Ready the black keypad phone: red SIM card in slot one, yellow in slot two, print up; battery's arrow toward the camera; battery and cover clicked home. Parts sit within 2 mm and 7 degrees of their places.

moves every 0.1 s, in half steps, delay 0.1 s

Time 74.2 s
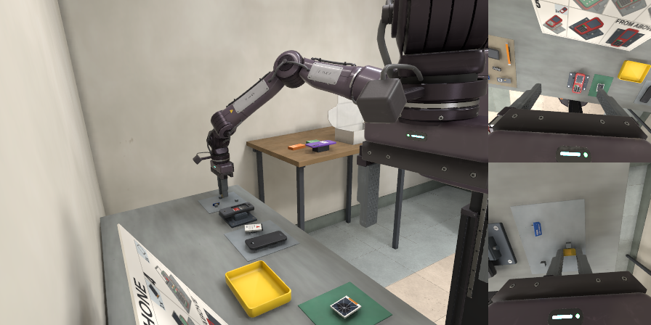C517 R470613522499600500457500590024e535502500 L538546319500600500448500585110e612474311

R501496497
R501498497
R501496497
R501494497
R498492497
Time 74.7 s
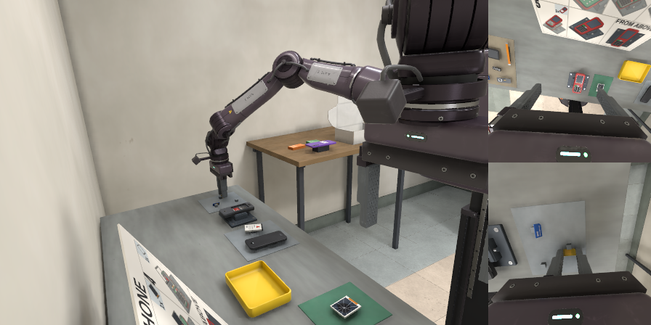C517 R469613521500600500457500590024e534502499 L538546319500600500448500585110e612474311

R498492497
R498492497500498500509
R498494497
R498496497
R498496497
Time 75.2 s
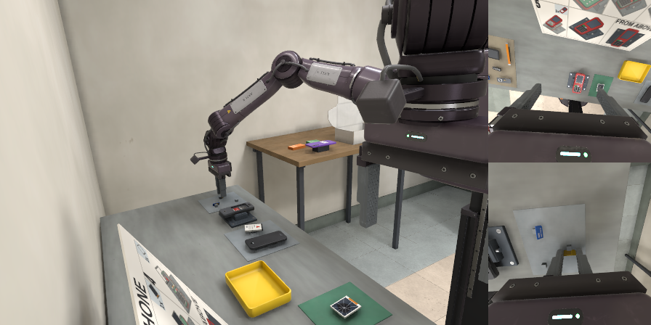C517 R468612521501600501456500590025e533502498 L538546319500600500448500585110e612474311

R498496497
R498496497
R498496497
R498496497
R498496497
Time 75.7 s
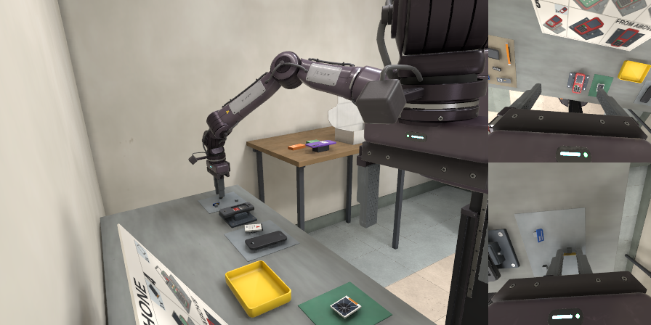C517 R467612520501600500456500590025e532503497 L538546319500600500448500585110e612474311

R498498497
R500498496
R500498496
R500500496
R501500497
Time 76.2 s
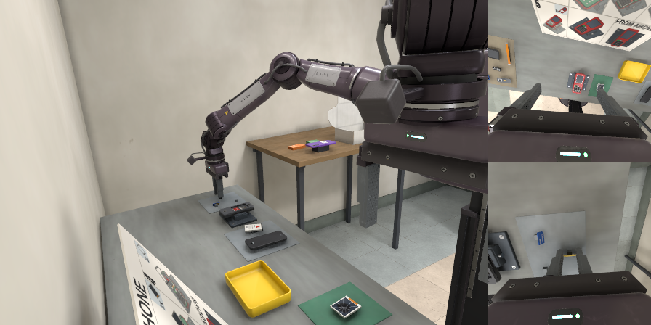C517 R465612519501600501456500590025e531503496 L538546319500600500448500585110e612474311

hold
hold
R502498499
R502500499
R502500499
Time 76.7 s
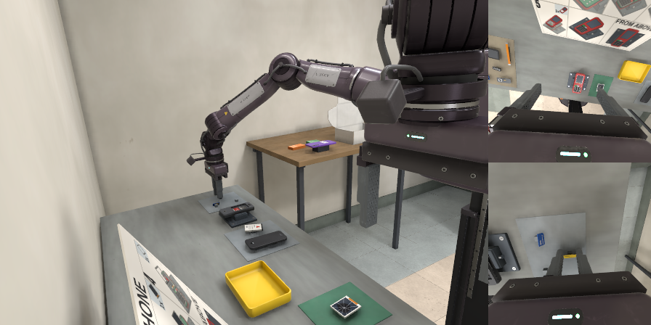C517 R465612519501600500456500590025e531504496 L538546319500600500448500585110e612474311

R502502499
R502504499
R502504499
hold
R504500500
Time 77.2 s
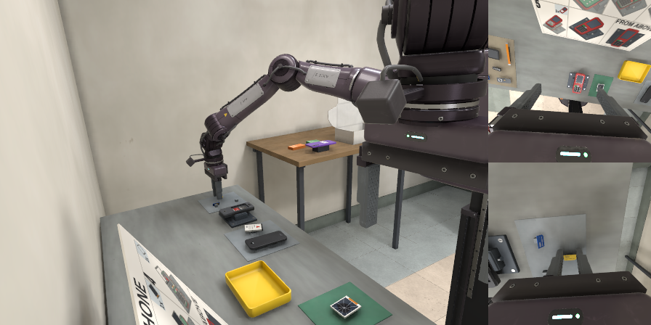C517 R464614519501600500456500590025e530505495 L538546319500600500448500585110e612474311

R504500500
R504500500500500500514
R504500500500500500508
hold
hold
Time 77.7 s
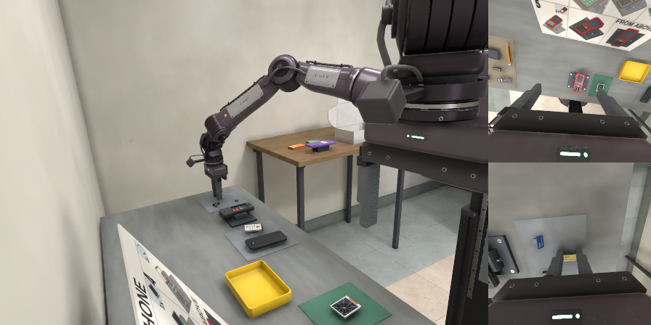C517 R464614519501600500456500590025e530505495 L538546319500600500448500585110e612474311

hold
hold
hold
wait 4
R504494500
hold
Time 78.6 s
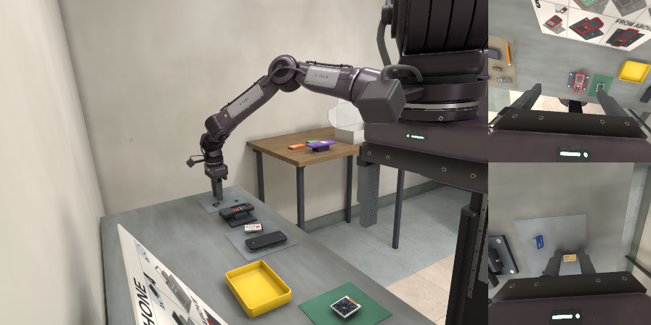C517 R464614519501600500456500590033e530505495 L538546319500600500448500585110e612474311

hold
hold
R503488498
R503478498500498500500
R504472500501488502500
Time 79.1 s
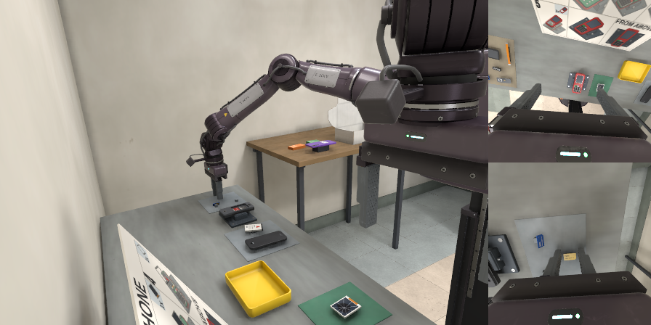C517 R464613519501600500456500590033e531504495 L538546319500600500448500585110e612474311

R506470499501476502500
R506478499500460500500
R505490501499444498491
R506498503500430500500
R507498500500420500500
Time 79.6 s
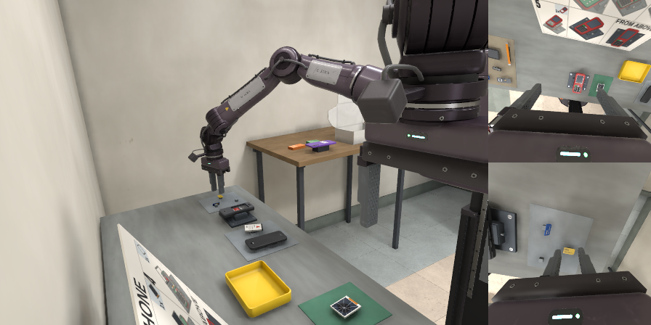C517 R465608519500600500426500567033e532499494 L538546319500600500448500585110e612474311

R507496500500414500500
R507496500500414500500e493496488
R509498499500416500500
R507498500500422500500
R505498501500434500500
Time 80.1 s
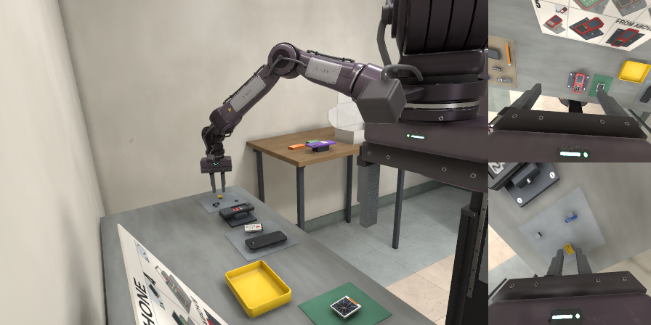C517 R466608520500600501400500492024e530496491 L538546319500600500448500585110e612473311

R505496501500448500500
R505496501500466500500
R506498499500480500500
R504498500500490500500
hold
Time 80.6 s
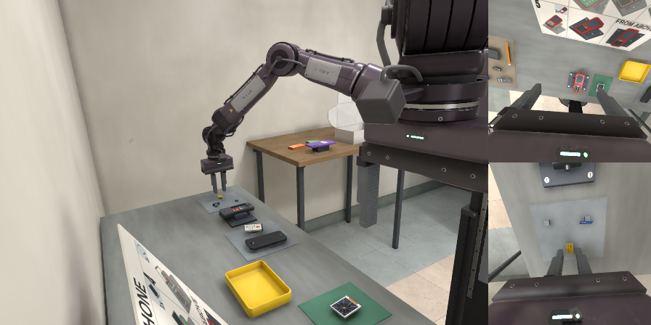C517 R467608520500600501410500456024e529495488 L538546319500600500448500585110e612474311

hold
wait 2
R503498498498500501500
R503502498
R502506499
R502512499
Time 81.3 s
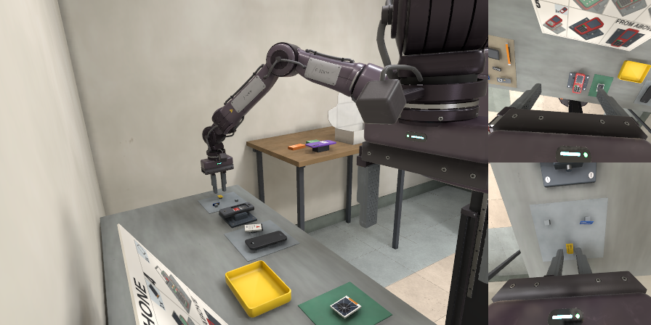C517 R467609520500600500410500456024e529495488 L538546319500600500448500585110e612473311

R503514498
R504512500
R502508499
R502506499
R504504500
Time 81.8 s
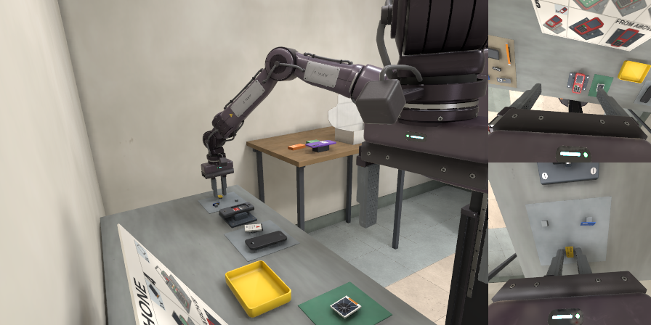C517 R466613520500600500410500456024e528498488 L538546319500600500448500585110e612473311

R504502500
hold
hold
R502496499500500500497
R502498499500500500496
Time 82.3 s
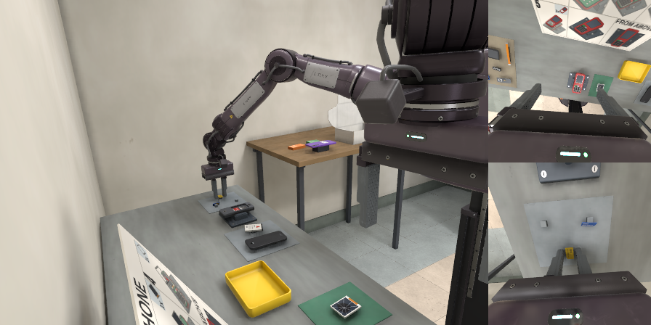C517 R467614520500600500410500456024e528499488 L538546319500600500448500585110e612473311

R503498498500500500509
hold
R504496500500500500497
hold
hold
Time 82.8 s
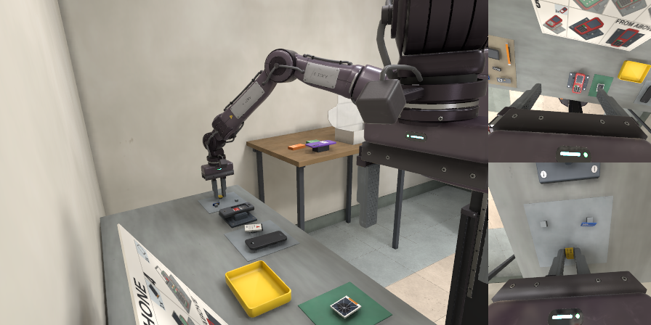C517 R467614520500600500410500456022e528499488 L538546319500600500448500585110e612474311

R502496499500500500497
R502498499500500500497
hold
hold
R504496500
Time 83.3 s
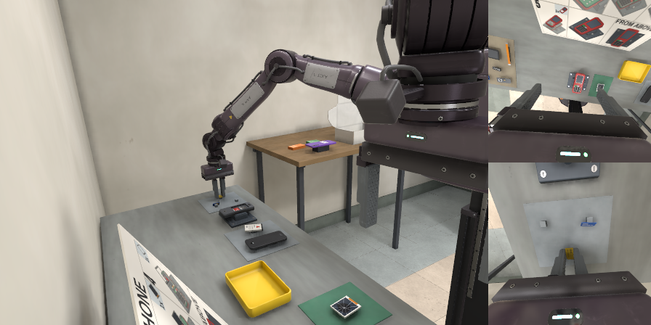C517 R466614520500600500410500456014e528499488 L538546319500600500448500585110e612474311

hold
hold
hold
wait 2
R503486498
R503472498
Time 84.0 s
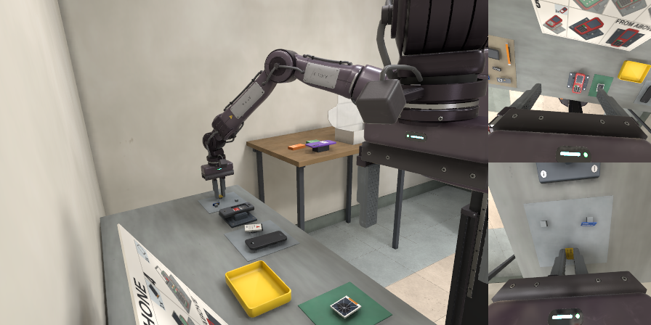C517 R467614520501600500410500456015e528499488 L538546319500600500448500585110e612473311

R504454495
R510446489
R519456473
R527472454
R538486431
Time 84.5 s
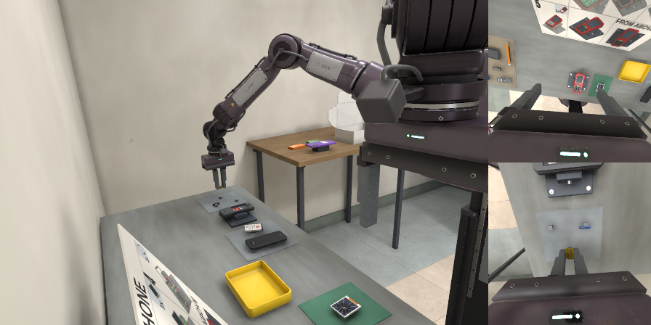C517 R469603516500600500410500456015e531490486 L538546319500600500448500585110e612473311

R549494413
R555496400500502500500
R557496399e526464496
R552498411e527480519
R542498429e520492523
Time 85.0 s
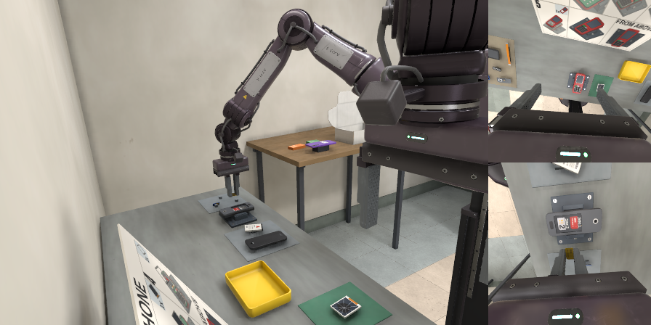C517 R482602491500600500410500457015e537476481 L538546319500600500448500585110e612474311

R528498453e510500517
R518498471e504504511
R510500485
hold
R503498498
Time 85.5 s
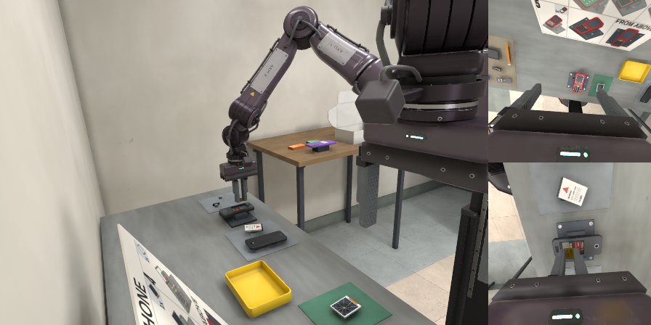C517 R487602481500600500410500457015e541475486 L537546319500600500448500585110e612474311

hold
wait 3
R500498500
hold
hold
hold
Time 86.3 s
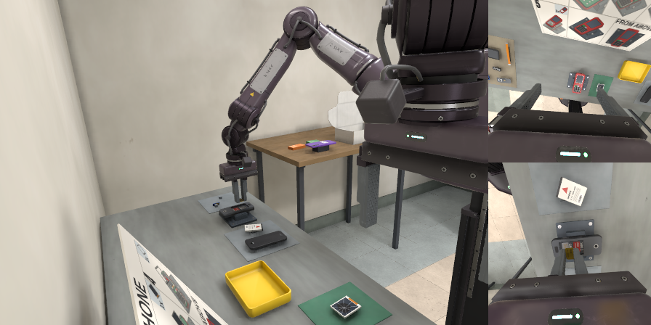C517 R487602481500600500410500457015e541475486 L538546319500600500448500585110e612474311

R504498500
R504500500
R503504501
R503510501
R503514501
R503516501501500502500
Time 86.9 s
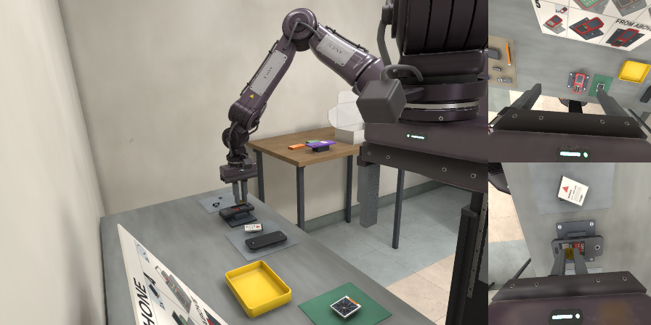C517 R487604481500600500410500457015e540476486 L538546319500600500448500585110e612474311

R504514500
R503512498
R502508499
R503506501
hold
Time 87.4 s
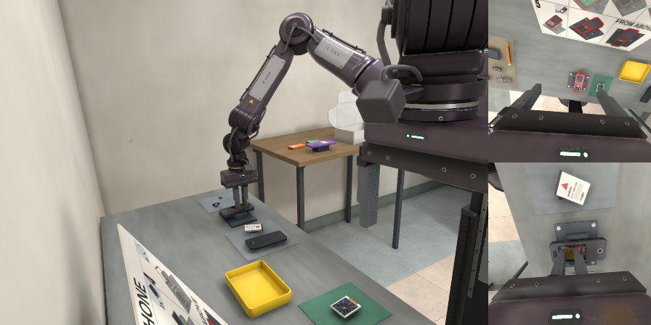C517 R487608482500600500410500457015e538478486 L538546319500600500448500585110e612474311

R503500498500500500504
hold
hold
R503492501
R503486501
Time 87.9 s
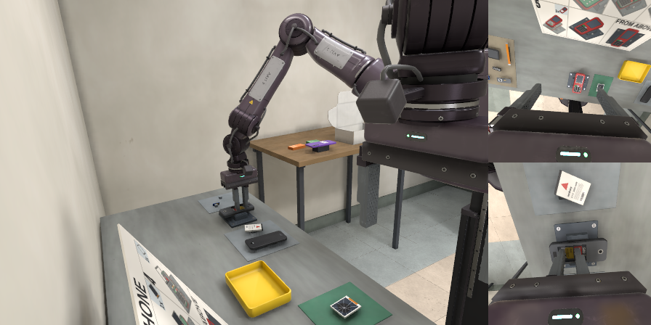C517 R487608481500600500410500457019e538479486 L538546319500600500448500585110e612474311

R503482501
R504482500
R503488498
R502494499
hold
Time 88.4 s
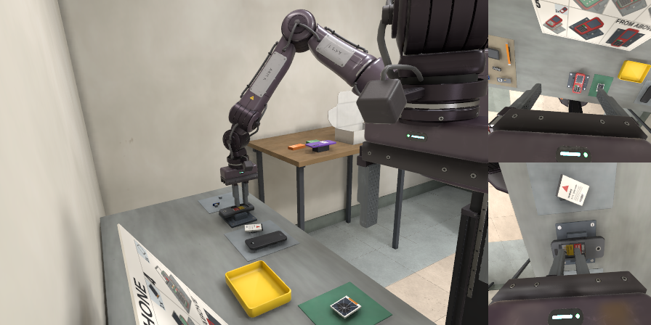C517 R487605481500600500410500457019e539477486 L538546319500600500448500585110e612474311

hold
R503498501500498500481
R501500502
R500504504
R502506503
R501508502
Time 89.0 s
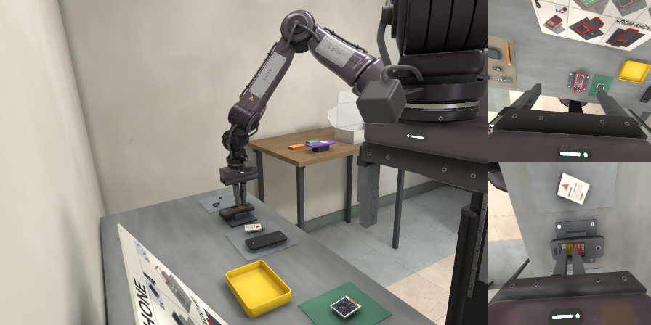C517 R487606482500600500410500456001e539477486 L538546319500600500448500585110e612474311

R502510499
R504508500
R503504501
R502502499
hold
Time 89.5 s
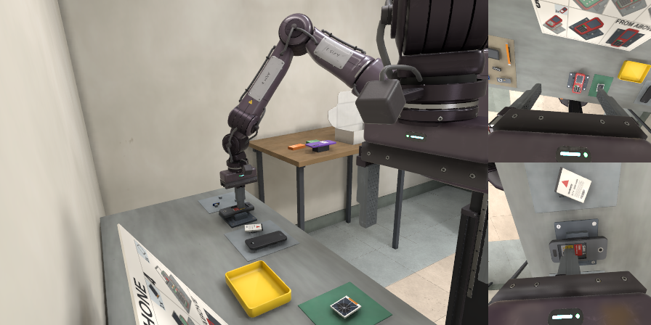C517 R487608482500600500410500456000e538479486 L538546319500600500448500585110e612474311

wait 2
R504502500
R505502501
R508502502
R511502503
R514502504
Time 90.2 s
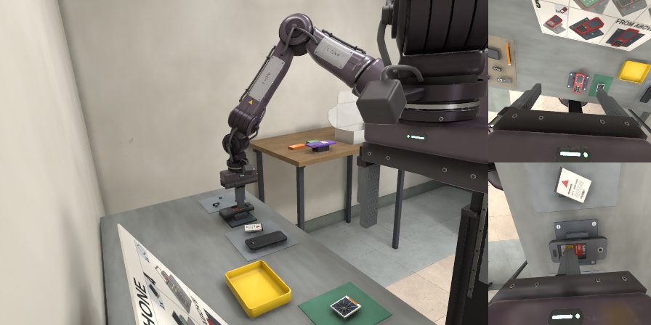C517 R487608482500600500410500456000e538479486 L538546319500600500448500585110e612474311

R514502504
R511502503
R508502502
hold
hold
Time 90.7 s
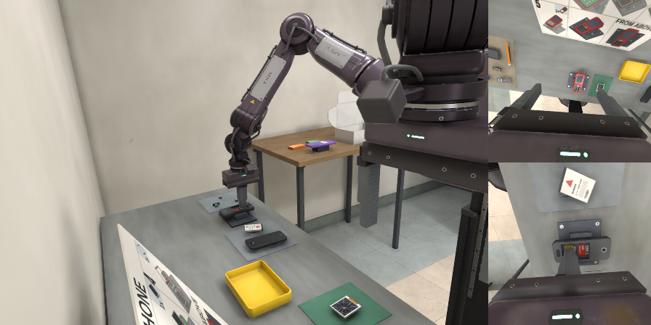C517 R488608483500600500410500456000e539478487 L538546319500600500448500585110e612474311

hold
R508502502
hold
R508502502
R506500503
hold
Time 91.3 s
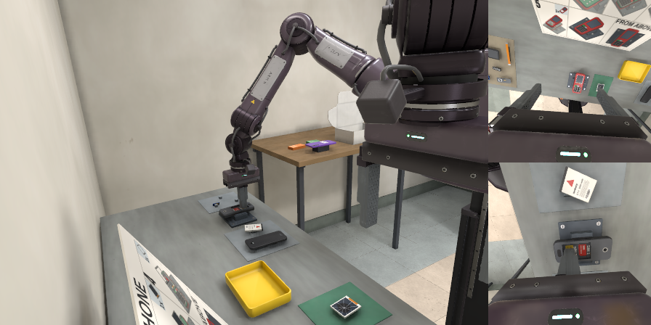C517 R489608483500600500410500456000e539478487 L538546319500600500448500585110e612474311

R506500503500500500500
hold
hold
R505490501
R506478499500504500540
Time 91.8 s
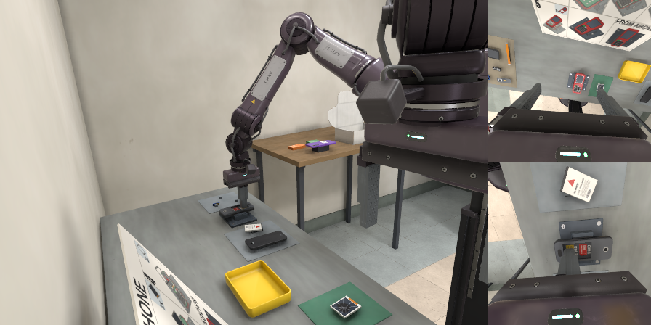C517 R489608484500600500410500456000e539478487 L538546319500600500448500585110e612474311

R504468495500516500540
R505468493500528500540
R504478491500546500540
R505490488500566500540
R505498485500580500540
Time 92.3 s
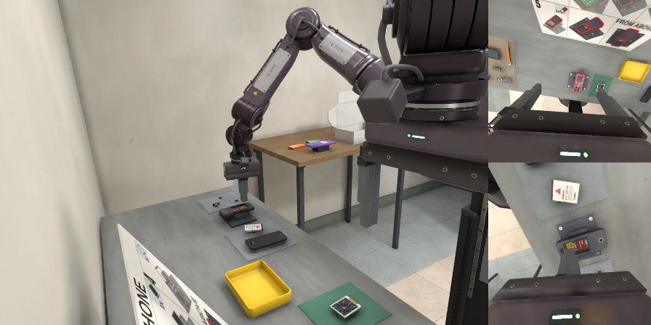C517 R490602482500600500401500484000e543475489 L538546319500600500448500585110e612474311

R506500483500590500540
R508498482500596500540
R509496481500596500530
R509496481500596500500
R505498481500596500500
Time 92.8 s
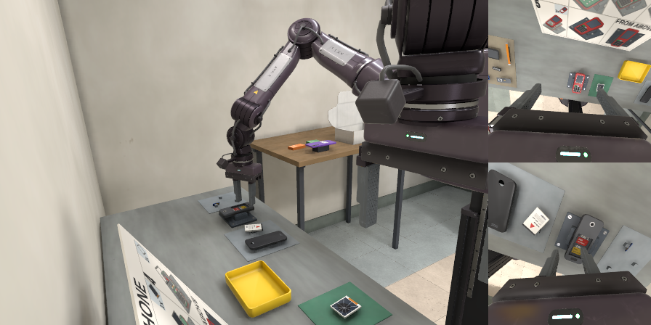C517 R491602477500600500425500566043e545481497 L538546319500600500448500585110e612474311

R505498481500596500500
R506498483500596500500
R508498482500596500500
R508498482500596500500e495532515
R508498482500596500500e495528512
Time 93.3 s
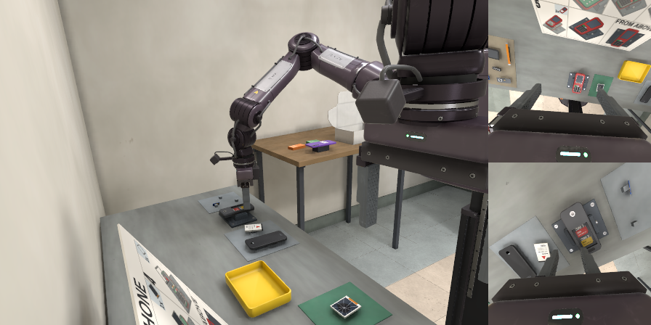C517 R492602472500600500507500600043e546489505 L538546319500600500448500585110e612474311

R508496482500598500500
R508496482500596500500
R508498482500596500500
R509498483500596500500
R509498483500596500500
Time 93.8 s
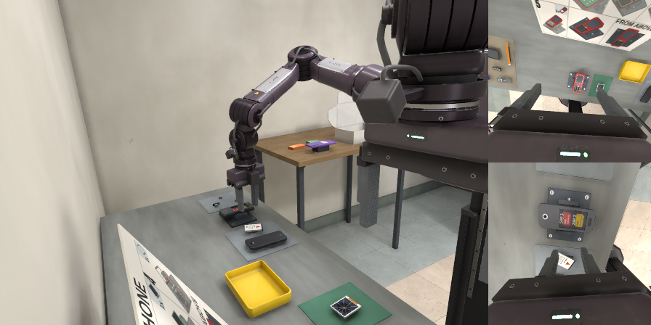C517 R493602467500600500585500553043e546498509 L538546319500600500448500585110e612474311

R509498481500596500500
R509498481500596500500e490504494
R509498483500596500500e488490488
R509496483500596500500e488504491
R508496482500596500500e491508496
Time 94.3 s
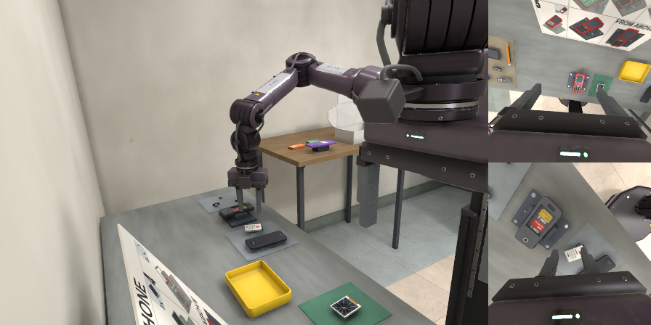C517 R495602462500600500594501465043e544503509 L538546319500600500448500585110e612474311

R507498484497596499500
R509498483497596499500
R509498483500592500500
R508498486500578500500
R505496488500562500500
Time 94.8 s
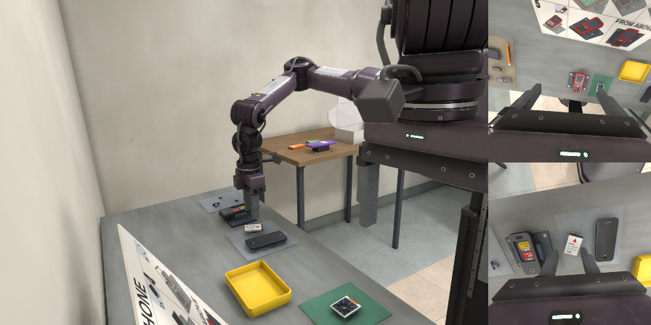C517 R496602457500600500531500405043e542506509 L538546319500600500448500585110e612474311

R505496493500542500500
R505498497500524500500
R503498498500512500500
hold
hold
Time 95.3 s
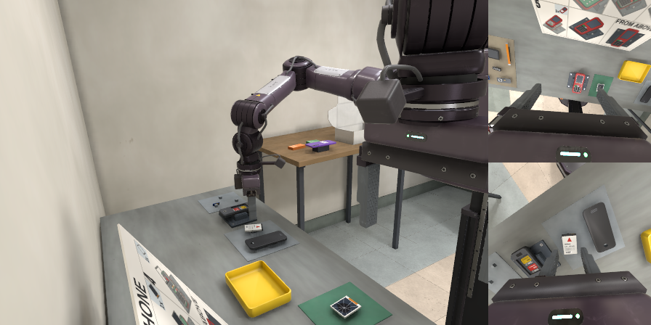C517 R496602455500600500502500400043e541506507 L538546319500600500448500585110e612474311

hold
hold
R504498502
hold
R505498501
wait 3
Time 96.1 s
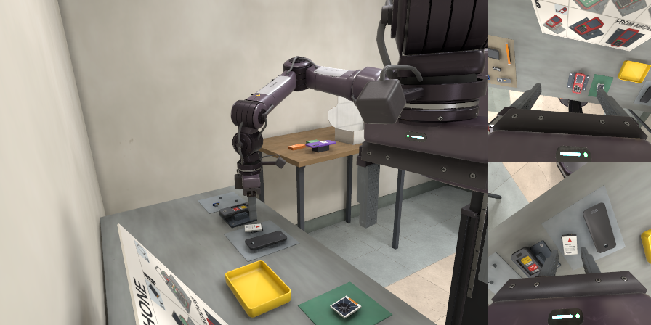C517 R496602455500600500503500400043e541506508 L538546319500600500448500585110e612474311

hold
R503500501
R502508499
R502516499
R503522501
R503526501
R504526500
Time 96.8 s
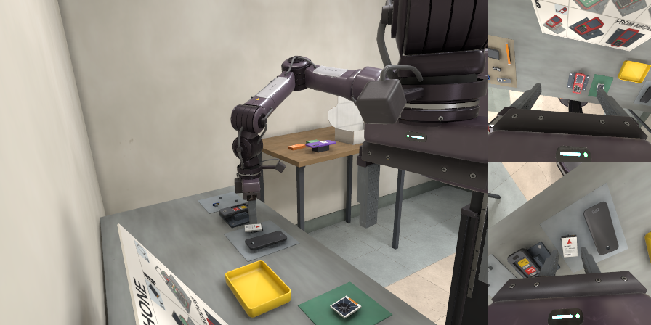C517 R496606455500600500503500400043e540506506 L538546319500600500448500585110e612474311

R504522500
R502516499
R502512499
hold
R503500501
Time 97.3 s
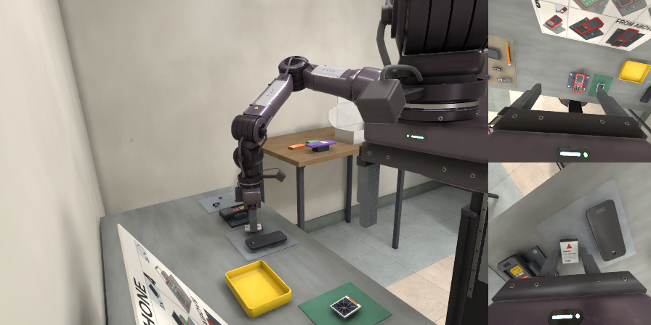C517 R496612455500600500503500400043e538506504 L538546319500600500448500585110e612474311

R503498501498500501488
hold
hold
R504498500
hold
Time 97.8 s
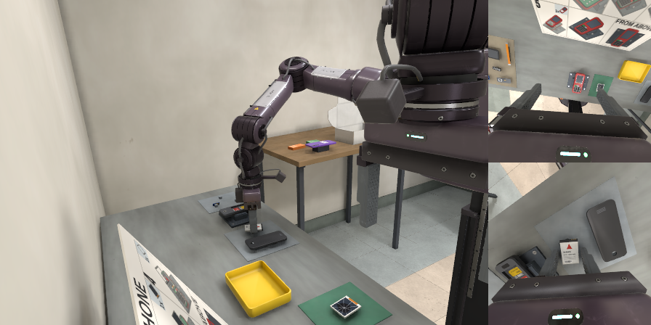C517 R496612455500600499503499400043e538506505 L538546319500600500448500585110e612474311

hold
hold
hold
hold
hold
R503488501
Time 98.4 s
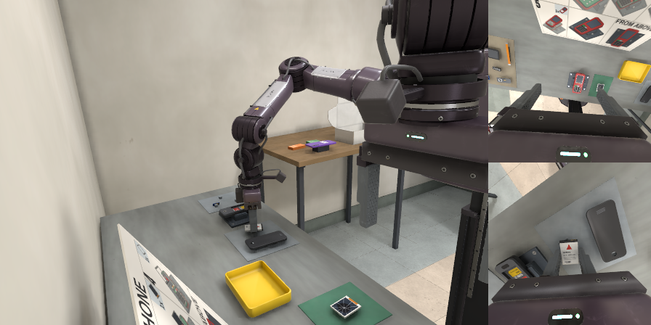C517 R496612455500600499503499400033e538506505 L538546319500600500448500585110e612474311

R503476501
R503462501500496500500
R504452502502490499500
R502460508502478499500
R500476512501462502500
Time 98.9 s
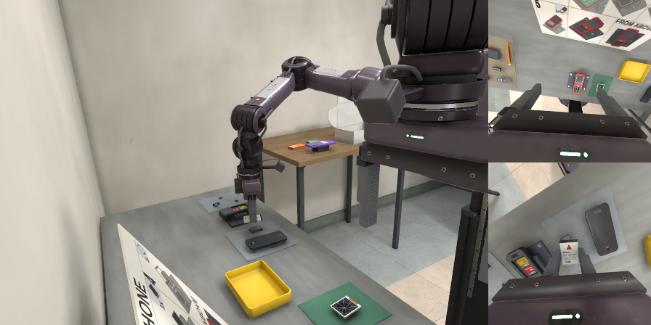C517 R496604455500600500509500400033e540506507 L538546319500600500448500585110e612474311

R497488515501444502500
R497494518500428500500
R494496522500418500500
R495498524500412500500
R495498524501410502500
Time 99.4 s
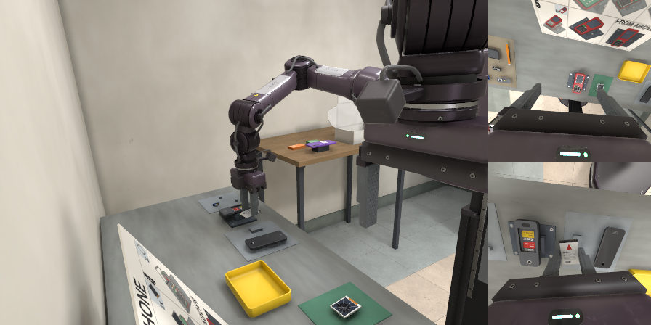C517 R494602460500600499566500425033e543505509 L538546319500600500448500585110e612474311

R495496524501408502500
R495496524500408500500
R495498524500408500500
R495498526501408502500
R495496524501408502500
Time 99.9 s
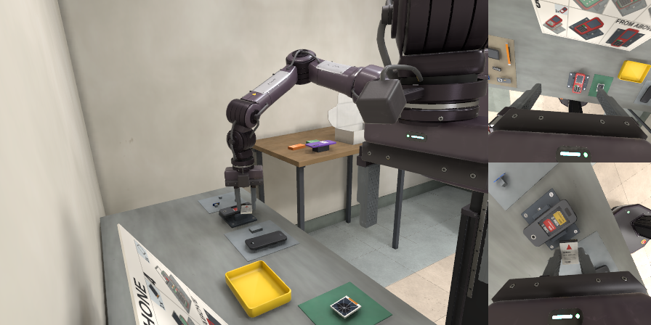C517 R492602466500600499600500504033e544501509 L538546319500600500448500585110e612474311

R495496524501408502500
R495498524500408500500e495466480
R494498522500408500500
R494498522501410502500
R493496523501410502500
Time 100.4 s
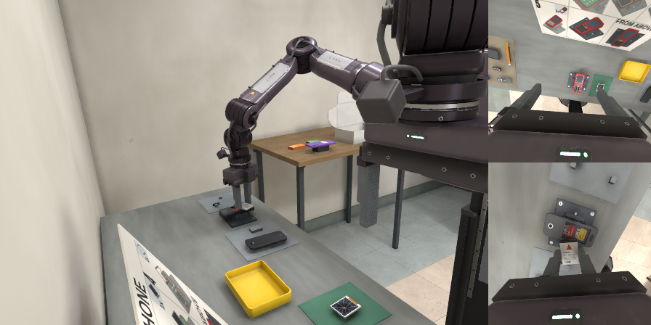C517 R489602473500600500560500580033e544492505 L538546319500600500448500585110e612474311

R495496524500408500500
R495498524500410500500
R494498522501416502500
R496498516501428502500
R498498513500444500500
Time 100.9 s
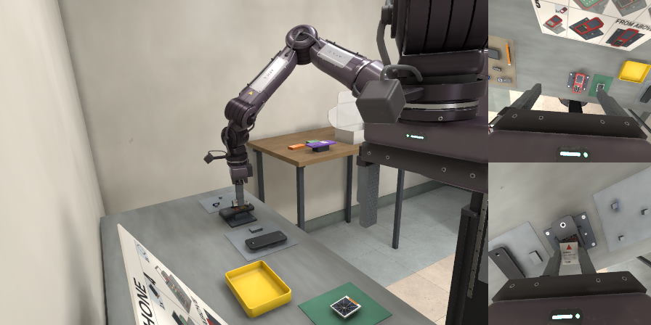C517 R487602479500600501481499598033e544485499 L538546319500600500448500585110e612474311

R501496509500462500500
R501496506500476500500
hold
R503498501501498502500
hold
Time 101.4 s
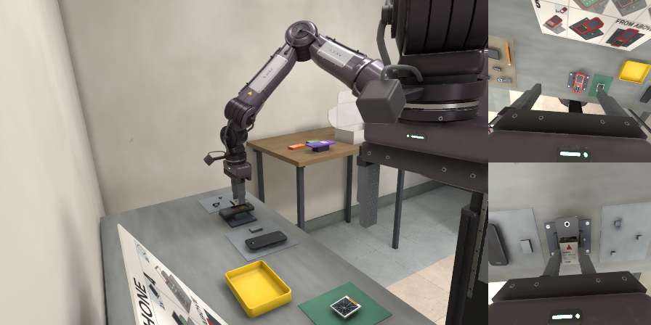C517 R486602481500600500456500590033e543482497 L538546319500600500448500585110e612474311

R503498501500500500500
hold
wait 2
R504498500
R504502500
R504506500499500498500
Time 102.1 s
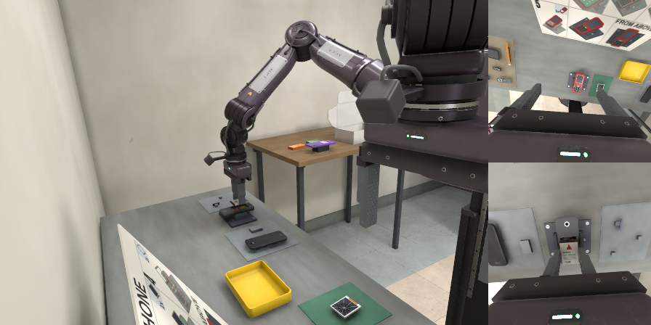C517 R486602481500600500456499590033e543483497 L538546319500600500448500585110e612474311

R504510500
R503512498
R503510498
R503510501
R503508501
